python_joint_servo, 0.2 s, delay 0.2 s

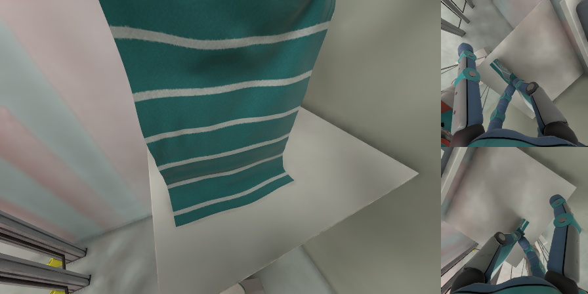R joints 103 57 -75 120 -87 95 79, 417 -177 348, 31 -16 -94, -95 -10 -29, 0, tips 0 5 119, 75 0 121, 0 18 119, -76 0 121. L joints 110 40 -74 118 -80 91 122, 350 55 351, 27 6 -96, 90 34 27, 0, tips 0 6 125, 83 0 119, 0 -6 124, -75 0 122. Torso joints 498. Base. Head -6 42. Camera 160 -9 298, 74 -8 -67, -10 -99 0
right.servo_j([1.795, 1.001, -1.311, 2.088, -1.517, 1.652, 1.380])
right.gripper.move(0.000)
right.move_thumb(0.000, 0.005, 0.119)
right.move_index(0.075, 0.000, 0.121)
right.move_middle(0.000, 0.018, 0.119)
right.move_ring(-0.076, 0.000, 0.121)
left.servo_j([1.928, 0.692, -1.288, 2.056, -1.395, 1.582, 2.124])
left.gripper.move(0.000)
left.move_thumb(0.000, 0.006, 0.125)
left.move_index(0.083, 0.000, 0.119)
left.move_middle(0.000, -0.006, 0.124)
left.move_ring(-0.075, 0.000, 0.122)
torso.move(0.498)
base.move(0.000, 0.000, 0.000)
head.move(-0.104, 0.734)

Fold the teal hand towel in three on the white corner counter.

right.servo_j([1.702, 0.938, -1.359, 1.978, -1.651, 1.559, 1.323])
right.move_thumb(0.000, 0.024, 0.103)
right.move_index(0.075, 0.000, 0.122)
right.move_middle(0.000, -0.009, 0.102)
right.move_ring(-0.076, 0.000, 0.122)
left.servo_j([1.835, 0.694, -1.371, 2.006, -1.542, 1.528, 2.046])
left.move_thumb(0.000, -0.025, 0.100)
left.move_index(0.084, 0.000, 0.118)
left.move_middle(0.000, 0.033, 0.087)
base.move(0.000, 0.000, 0.001)
